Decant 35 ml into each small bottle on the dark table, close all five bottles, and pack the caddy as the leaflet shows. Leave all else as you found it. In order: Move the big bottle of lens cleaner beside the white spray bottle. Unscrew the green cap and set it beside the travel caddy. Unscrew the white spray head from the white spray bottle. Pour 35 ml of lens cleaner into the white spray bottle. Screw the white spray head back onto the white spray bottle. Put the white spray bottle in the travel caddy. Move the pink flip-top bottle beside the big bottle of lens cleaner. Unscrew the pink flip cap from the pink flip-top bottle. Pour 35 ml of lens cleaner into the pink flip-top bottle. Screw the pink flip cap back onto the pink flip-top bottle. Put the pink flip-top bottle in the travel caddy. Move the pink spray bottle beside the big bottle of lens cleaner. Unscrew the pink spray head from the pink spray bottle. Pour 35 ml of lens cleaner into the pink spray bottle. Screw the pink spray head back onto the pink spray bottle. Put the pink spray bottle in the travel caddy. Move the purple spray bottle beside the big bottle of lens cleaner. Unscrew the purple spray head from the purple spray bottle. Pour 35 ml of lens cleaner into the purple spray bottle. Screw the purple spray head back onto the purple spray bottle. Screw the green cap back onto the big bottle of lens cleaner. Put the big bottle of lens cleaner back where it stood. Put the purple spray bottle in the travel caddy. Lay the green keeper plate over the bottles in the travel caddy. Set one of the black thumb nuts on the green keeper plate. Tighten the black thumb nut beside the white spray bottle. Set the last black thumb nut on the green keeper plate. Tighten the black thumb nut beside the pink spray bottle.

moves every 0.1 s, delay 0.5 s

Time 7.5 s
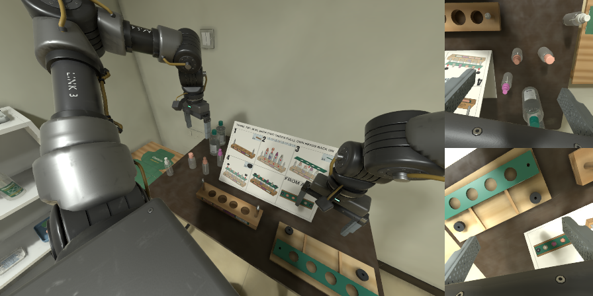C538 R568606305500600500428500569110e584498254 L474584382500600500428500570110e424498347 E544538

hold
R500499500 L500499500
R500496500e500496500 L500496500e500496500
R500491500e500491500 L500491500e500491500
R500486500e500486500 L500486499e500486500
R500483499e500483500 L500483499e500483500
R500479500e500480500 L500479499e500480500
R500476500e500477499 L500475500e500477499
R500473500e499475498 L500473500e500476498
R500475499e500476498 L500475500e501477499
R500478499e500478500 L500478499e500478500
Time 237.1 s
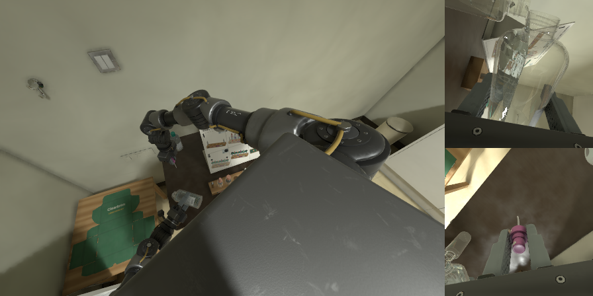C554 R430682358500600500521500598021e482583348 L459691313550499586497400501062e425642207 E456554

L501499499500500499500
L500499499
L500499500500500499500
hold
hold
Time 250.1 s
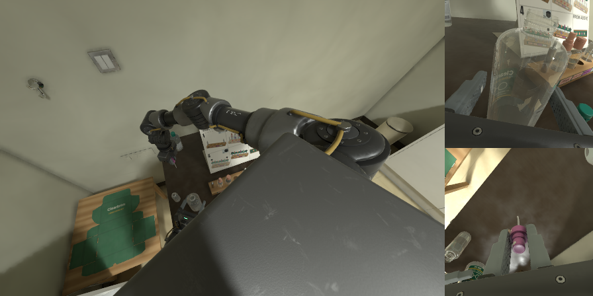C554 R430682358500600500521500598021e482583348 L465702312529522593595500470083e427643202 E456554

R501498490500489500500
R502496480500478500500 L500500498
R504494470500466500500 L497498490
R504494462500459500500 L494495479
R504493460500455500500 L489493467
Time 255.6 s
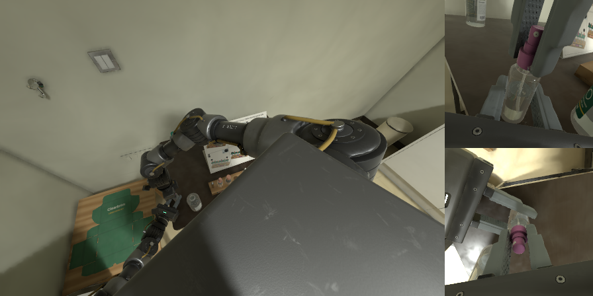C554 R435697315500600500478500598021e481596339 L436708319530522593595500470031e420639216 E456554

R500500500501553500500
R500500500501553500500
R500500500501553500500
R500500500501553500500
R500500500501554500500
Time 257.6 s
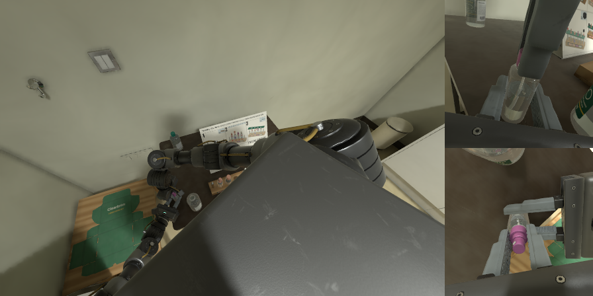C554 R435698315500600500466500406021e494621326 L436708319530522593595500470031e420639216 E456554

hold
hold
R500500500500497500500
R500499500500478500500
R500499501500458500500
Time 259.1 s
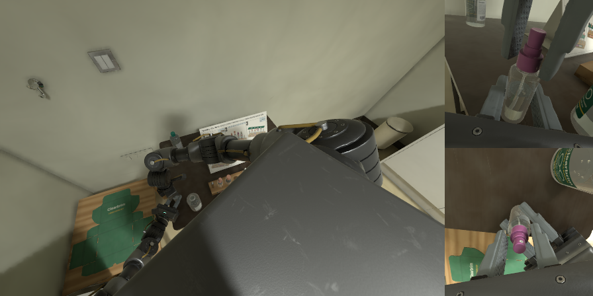C554 R435698315500600500579500439031e491613332 L436708319530522593595500470031e420639216 E456554

R500500500500446500500
R500500500500446500500
R500499499499445500500
R500499499499449500500
R500499500500468500500
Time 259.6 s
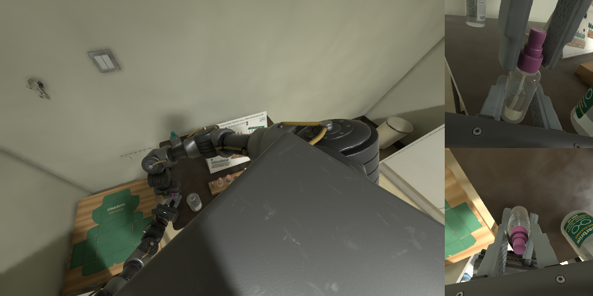C554 R435698315500600501595500532031e488607336 L436708319530522593595500470031e420639216 E456554

R500500500500487500500
hold
R500500500500500500481
hold
hold
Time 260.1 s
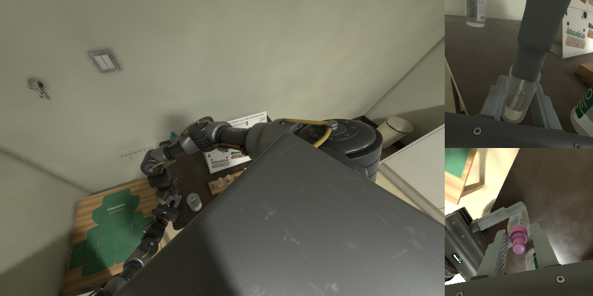C554 R435698315500600500538500593031e484601338 L436708319530522593595500470031e420639216 E456554

hold
hold
hold
R501500500500504500500
R500500500500522500500
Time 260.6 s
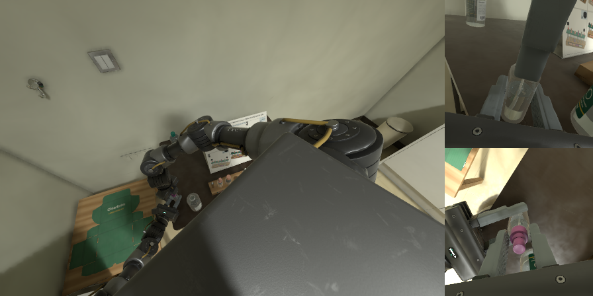C554 R435698315500600500536500593022e484601338 L436708319530522593595500470031e420639216 E456554

R500500500500542500500
R500500500500553500500
R500500500500554500500
R500500500500555500500
R500500500500554500500
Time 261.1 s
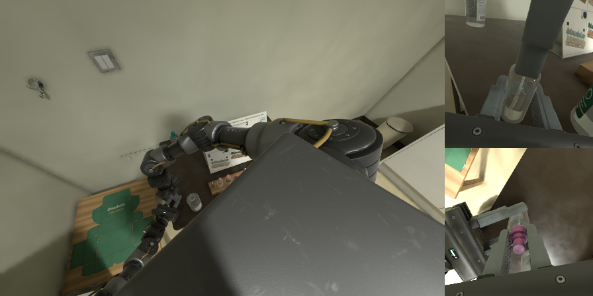C554 R435698315500600500540500591021e484601338 L437708319530522593595500470031e420639216 E456554

R500500500500554500500
R500500500500555500500
R500500500500555500500
R500500499500555500500
R500500499500554500500
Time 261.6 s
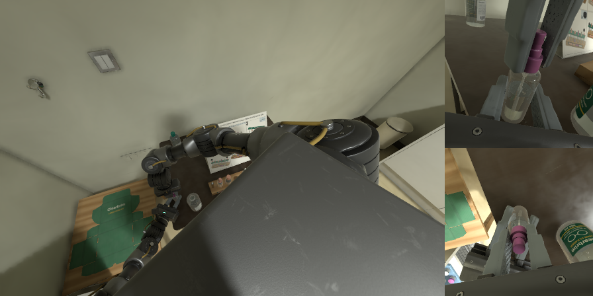C554 R435698315500600500599500512021e489609335 L436708319530522593595500470031e420639216 E456554

R499500500500554500500
R499500500500555500500
R500500500500555500500e504508493
R500500500500555500500
R500500500500551500500
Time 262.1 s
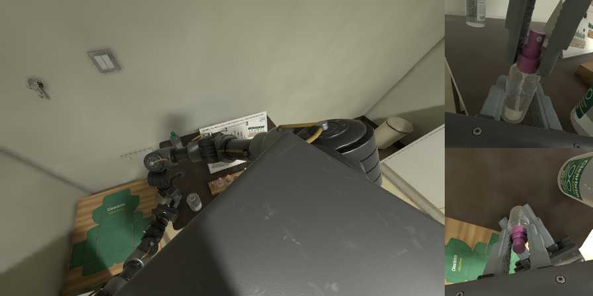C554 R435698315500600500565500424021e492615331 L436708319530522593595500470031e420639216 E456554

R499500500500534500500
hold
R499500501501504501500
hold
hold
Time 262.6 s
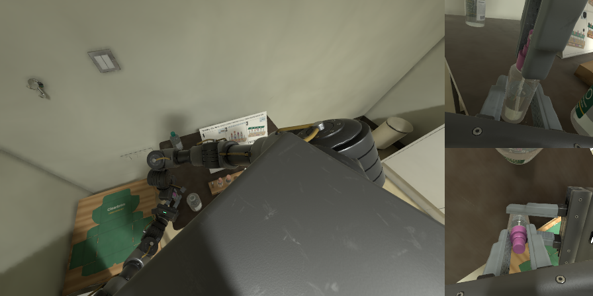C554 R435698315501600500476500403021e494620327 L437708319530522593595500469031e420639216 E456554

R499500501500502500518 L499500500500497500520
hold
hold
hold
hold
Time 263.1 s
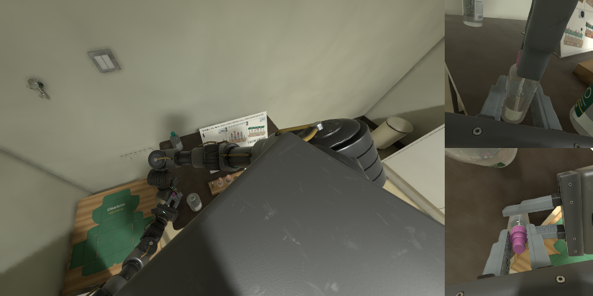C554 R435698315500600500465500406021e494621326 L437708319532522592595500468031e420638217 E456554

hold
R500499500
R499490500500498501500e498493507
R499481500500497501500e491478521
R501472500500494500518e485462533
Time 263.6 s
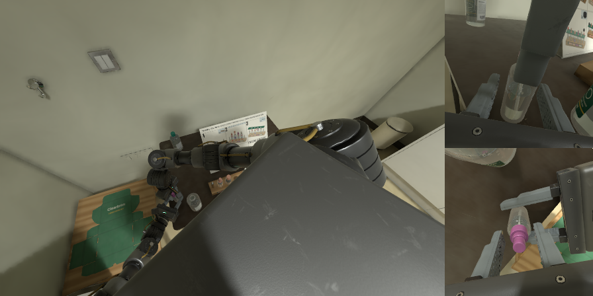C554 R435698315500600500464500407039e494620326 L436708319530522593595500470051e420639216 E456554

R506463500500489499500e483449541
R514454499500481499500e487443542 L499500498
R527454497500469499500e496444541 L497498489
R539459495500459499500e502445538 L495495479
R549470493500453498500e505447533 L493493469
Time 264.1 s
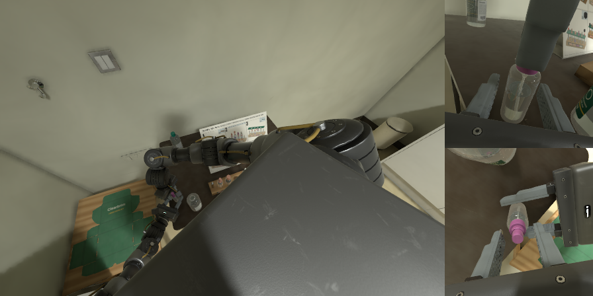C554 R434692315499600500468500405041e491613334 L436709319529522593595500470051e421639216 E456554

R555481491500452498500e505449527 L495490467500500500532
R559492491499452498500e508462520 L506490471
R560500491499453498500e514484515 L521490478
R559509492499451498500e519503511 L535490483
R554518493499449499500e522516508 L542489485
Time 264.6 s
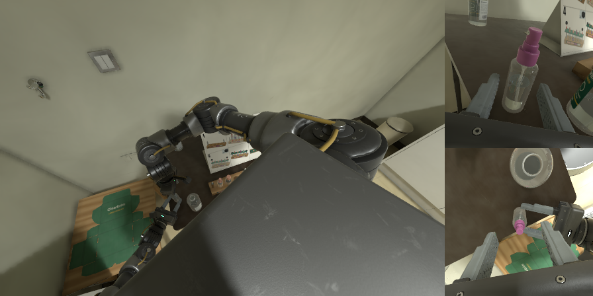C554 R446672313498600501516501401057e489590350 L435707313529522593595500470051e417639211 E456554

R546529493499448499500e526530504 L544489486
R537539494500450500500 L538491488
R528548495500451500500 L530493490
R522553497500452500500 L520495493
R518553498500455500500 L510497497
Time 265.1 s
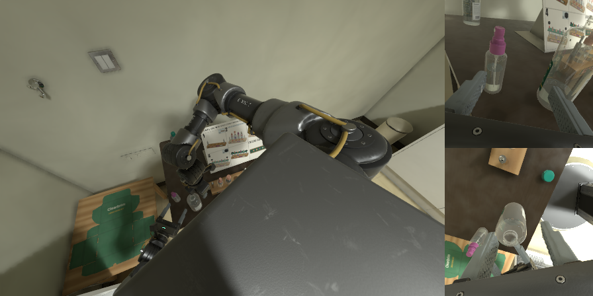C554 R475671309500600500586500448057e495577360 L444702301529522593595500470083e413639194 E456554

R516549498500459500500
R511538498500468501500e520524492
R507526499500478501500e521520494
R504513500500489501500e514511497
R501504500e506504499
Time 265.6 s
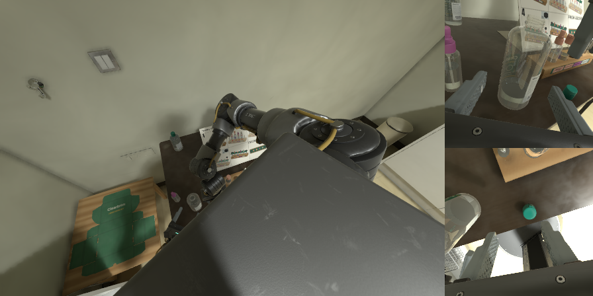C554 R492697306501600500592499540057e511598359 L460698295529522593595500470083e418641187 E456554

hold
hold
L500500500
hold
R500506500
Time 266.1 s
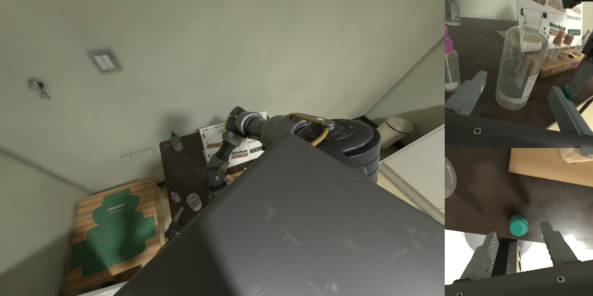C554 R496709306500600500573500569057e517606356 L460698296529522593595500470083e418641187 E456554

R500516501
R501520501
R501518500
R500511500
hold
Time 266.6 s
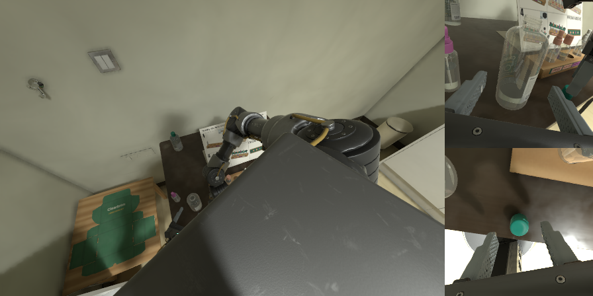C554 R496709306500600500573500569057e518606356 L460698296529522593595500470083e418641187 E456554

hold
R500500500500500500460
R500500500
hold
hold
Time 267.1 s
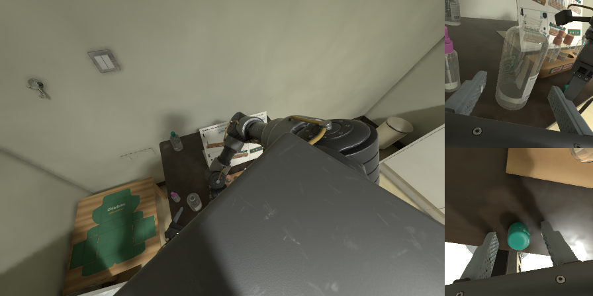C554 R496717306500600500573500569057e519610353 L460698296529522593595500470083e418641187 E456554

hold
hold
hold
hold
R500488500500493499500
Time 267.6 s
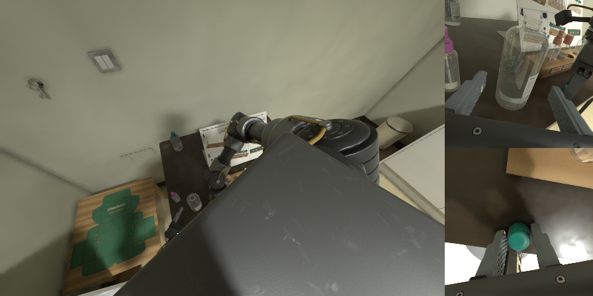C554 R496717306500600500573500569028e519610353 L460698296529522593595500470083e418641187 E456554

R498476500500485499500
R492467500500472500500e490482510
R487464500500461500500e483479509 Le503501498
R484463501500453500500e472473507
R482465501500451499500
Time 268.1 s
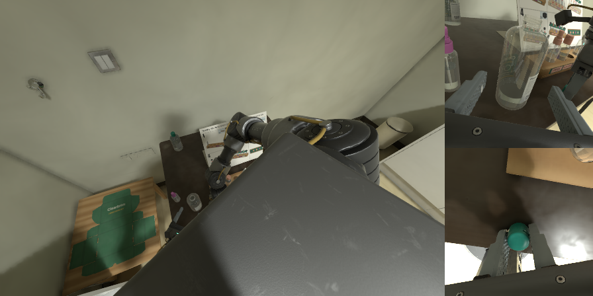C554 R496716306500600500572500569027e519610353 L460698296529522593595500470083e418641187 E456554

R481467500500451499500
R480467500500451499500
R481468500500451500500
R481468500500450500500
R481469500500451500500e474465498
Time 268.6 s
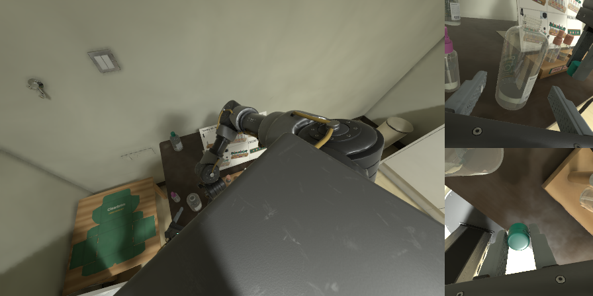C554 R491699306499600500518500598029e511600358 L460698296529522593595500470083e419642186 E456554

R480470500500450499500
R479476500500450499500
R477483500500450500500
R476493501500451500500
R476502501500453500500e485491491
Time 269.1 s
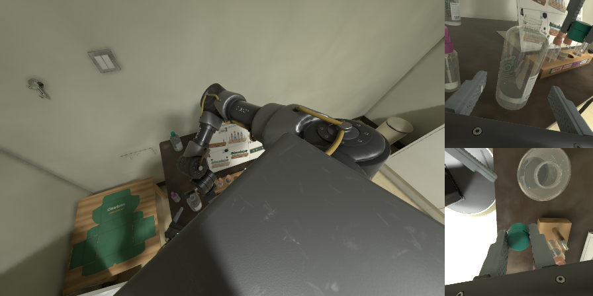C554 R479680306499600500428499570027e493580358 L460698296529522593595500470083e419642186 E456554

R478508500499460500500e486496489
R482509500500469500500e490500492
R490506500500483500500e495502495
R497502500500493500500
R500500500
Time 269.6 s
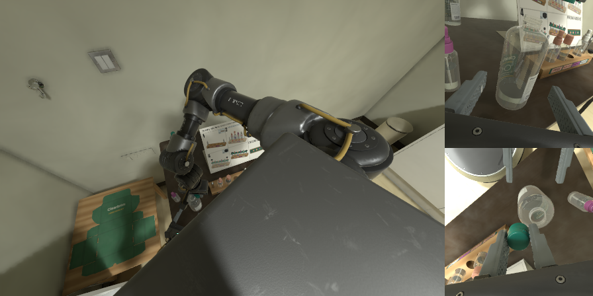C554 R468674307500600500401500489027e484570355 L460698296529522593595500470083e419642186 E456554

hold
L501500502
L503502509
L505504519
L508506527
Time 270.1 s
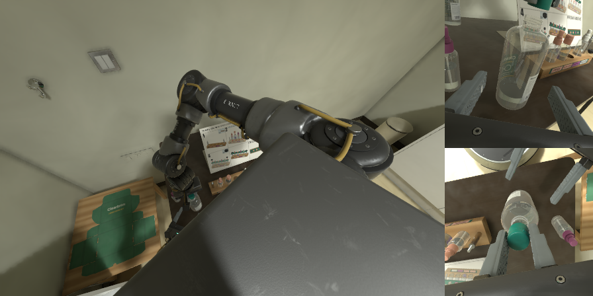C554 R463676307500600500408500460027e481570352 L460698296529522593595500470083e419642186 E456554

L510507531
R500504500 L509507528
R499508500 L506505522
R499506499 L503503512
hold
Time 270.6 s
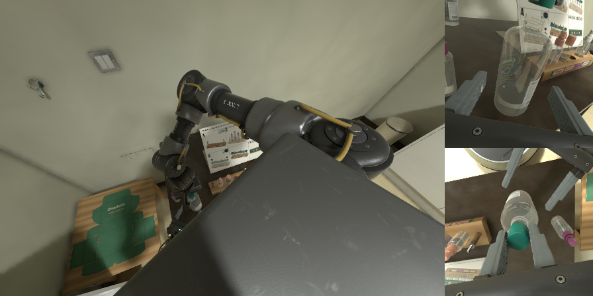C554 R463676307500600500408500461027e481570352 L462700302529522593595500470083e422643193 E456554

R500500499
L500499499500500500469
hold
hold
hold
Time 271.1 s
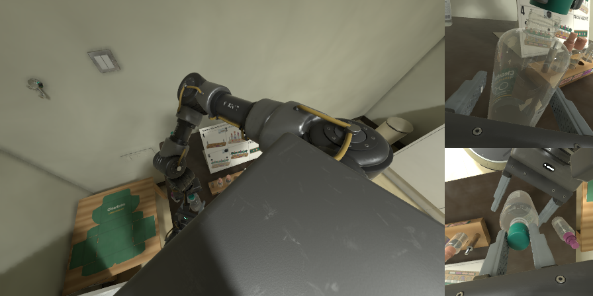C554 R463678306500600500408500461027e481571351 L465702312529522593595500470083e427643202 E456554

L500500500
hold
hold
hold
R500501500
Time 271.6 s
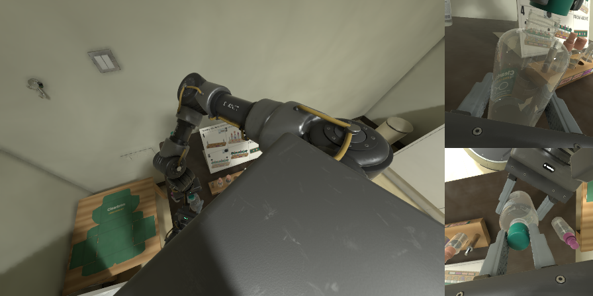C554 R463678306500600500408500461027e481571352 L464702311529522593595500470062e427643202 E456554

R500502500
R500504500
R500505500
R500505500
R500500500
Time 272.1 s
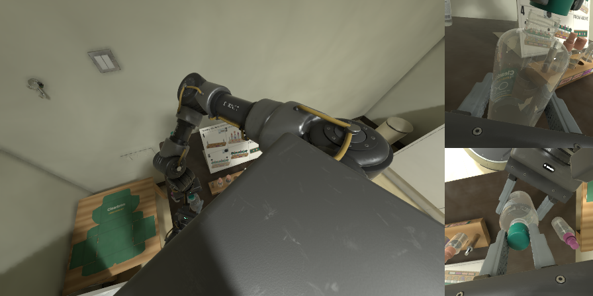C554 R463678306500600500408500461027e481571352 L464702312529522593595500470062e427643202 E456554

hold
hold
hold
hold
hold
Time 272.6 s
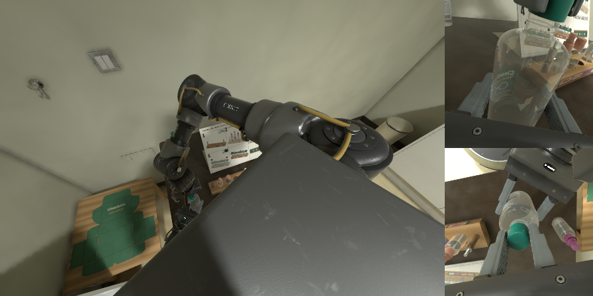C554 R463679307500600501408500460027e481572352 L464702312529522593595500470062e427643203 E456554

R499500502
R499501502499500501500
hold
R499500500
R499500498
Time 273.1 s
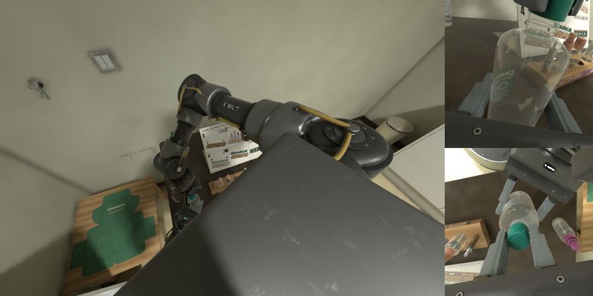C554 R463679306500600500408500461027e481572352 L464702312529522593595500470062e427643202 E456554

R499500497
R501500498
R502500499
R502500500
R502500501
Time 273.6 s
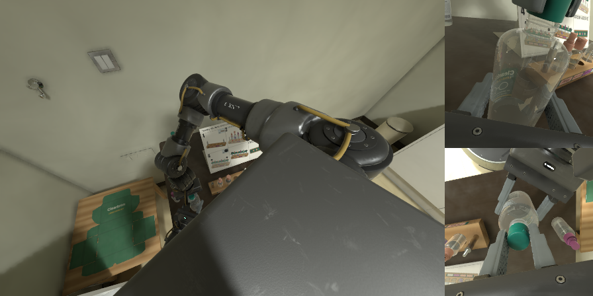C554 R462679307499600499408499461027e482572352 L464702311529522593595499470062e427643202 E456554

R501500502
R499500502
R498500501
R498500500
R499501499
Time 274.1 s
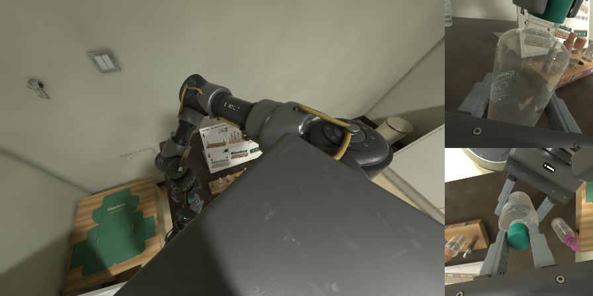C554 R463680306499600499408499461027e482573352 L465702311529522593595500470062e427643202 E456554

R500502499
R501502499
hold
hold
hold
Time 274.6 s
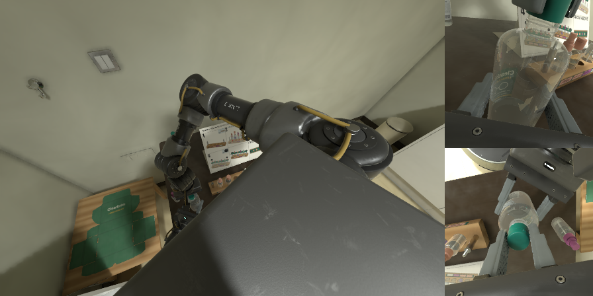C554 R462680307499600499408499460027e482572352 L464702312529522593595499470062e427643202 E456554

R500502500
R500504500500504499500
R500503500500523499500
R500501500500543500500
R500501500501554501500
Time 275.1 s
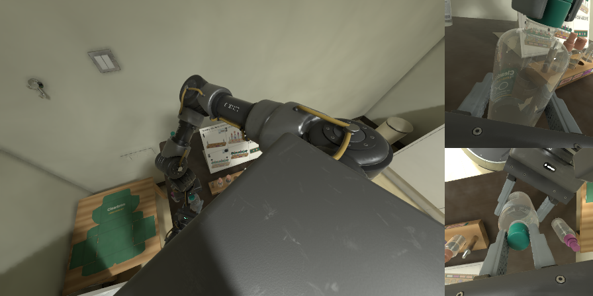C554 R463680306499600499408499461027e482573352 L464702312529522593595500470062e427643202 E456554

R500501500501558501500
R500501500501558501500
R500501501501557501500
R500501501501557501500e507509502
R500501501501557501500
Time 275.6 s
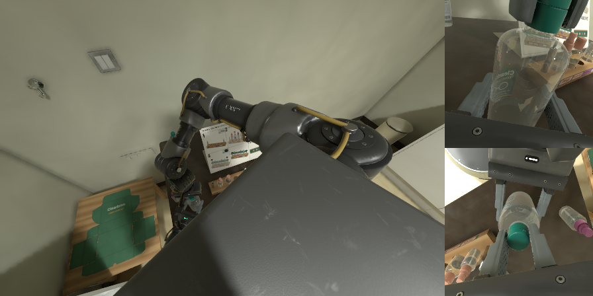C554 R463681307501600500400501500027e483576352 L465702312529522593595500470062e427643202 E456554

R500501500501557500500
R500501501501558500500
R500501501501557500500
R500501501501557499500
R500501500501556499500e500507496
